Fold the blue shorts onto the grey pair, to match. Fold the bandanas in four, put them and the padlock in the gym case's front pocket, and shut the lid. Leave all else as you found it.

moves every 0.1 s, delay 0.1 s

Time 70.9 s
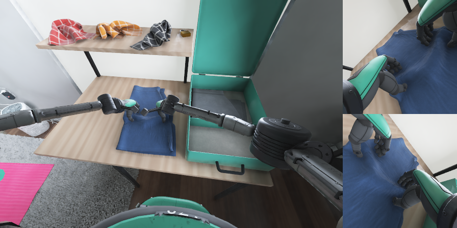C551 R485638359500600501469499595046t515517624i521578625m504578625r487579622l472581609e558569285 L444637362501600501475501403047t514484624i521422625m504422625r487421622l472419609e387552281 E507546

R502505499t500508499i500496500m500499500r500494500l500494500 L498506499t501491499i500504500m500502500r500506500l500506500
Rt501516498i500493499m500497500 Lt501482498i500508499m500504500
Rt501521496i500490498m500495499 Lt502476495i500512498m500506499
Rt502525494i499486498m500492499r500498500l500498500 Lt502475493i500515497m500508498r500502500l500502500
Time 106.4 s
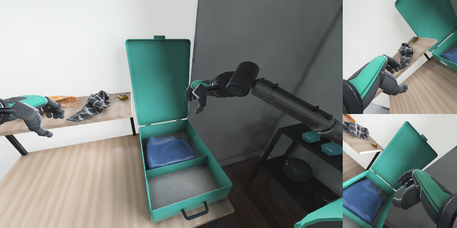C533 R521559361490594534458465584049t515515624i521579625m504579625r487579622l472582610e606555287 L408559329491594533508534406049t515485624i521421625m504421625r487421622l472419609e371546220 E483530

R500483500e495490500 L500483501e504493503
R500488500e495492499 L500488501e504496502
R500496500499501500500e496498498 Le504501501
L500500500
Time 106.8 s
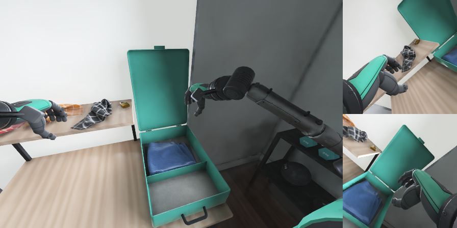C532 R520561363490594534458465584049t515515624i521579625m504579625r487579622l472582610e604559289 L407561331491594533508534406049t515485624i521421625m504421625r487421622l472419609e371552223 E483530

hold
hold
hold
R500498500 B500501500
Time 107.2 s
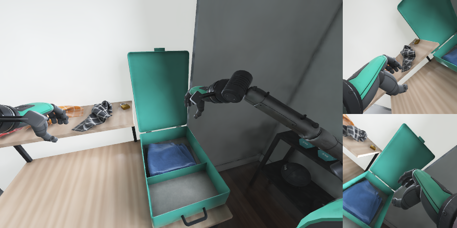C531 R520563363490594533459466585049t515515624i521579625m504579625r487579622l472582610e603560289 L407563331491594533508534406049t515485624i521421625m504421625r487421622l472419609e372553223 E483530

B500509500
B501521500
B502533499
B502543499
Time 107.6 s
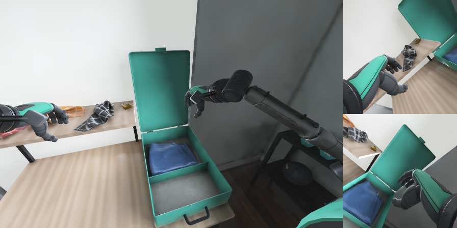C532 R520563363490594533459466585049t515515624i521579625m504579625r487579622l472582610e602560289 L407562331490594533508534406049t515485624i521421625m504421625r487421622l472419609e371553223 E483530

B502550499
B502552499
B502550499
B501544499
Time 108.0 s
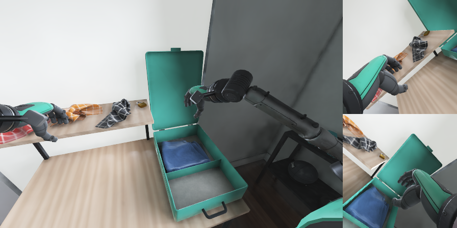C531 R520563364491594533459466585049t515515624i521579625m504579625r487579622l472582610e606560290 L407563332491594533508534406049t515485624i521421625m504421625r487421622l472419609e376553224 E483530

B501535499
B501523499
B501511500
hold
